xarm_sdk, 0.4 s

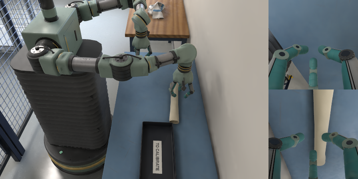R 668 -153 867, 0 0 -100, -86 51 0, 42, tips 0 -30 146, 25 14 146, -25 14 146. L 453 72 893, 0 0 -100, 98 21 0, 25, tips 0 20 147, 17 -10 146, -18 -10 146. Base. Camera 557 -966 1661, -10 71 -69, 99 12 -2
right.set_servo_cartesian([668.1, -152.6, 867.4, 179.8, -0.1, -120.8])
right.set_gripper_position(252)
right.move_thumb(0.0, -29.7, 146.3)
right.move_index(24.9, 14.4, 146.4)
right.move_middle(-24.9, 14.1, 146.3)
left.set_servo_cartesian([453.3, 71.9, 893.2, 179.8, 0.0, 102.0])
left.set_gripper_position(147)
left.move_thumb(0.0, 20.3, 146.6)
left.move_index(17.4, -10.1, 146.3)
left.move_middle(-17.9, -10.1, 146.5)
base.move(0.0, 0.0, 0.0)

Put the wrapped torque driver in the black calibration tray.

right.set_servo_cartesian([657.4, -154.2, 865.1, 179.8, -0.2, -112.8])
right.set_gripper_position(532)
right.move_thumb(0.0, -51.9, 146.4)
right.move_index(45.1, 26.1, 146.4)
right.move_middle(-45.1, 25.8, 146.4)
left.set_servo_cartesian([453.5, 72.0, 893.1, 179.8, 0.0, 102.0])
left.move_thumb(0.0, 20.7, 146.2)
left.move_index(17.7, -10.3, 146.2)
left.move_middle(-18.1, -10.3, 146.6)
base.move(0.1, -0.2, 0.0)
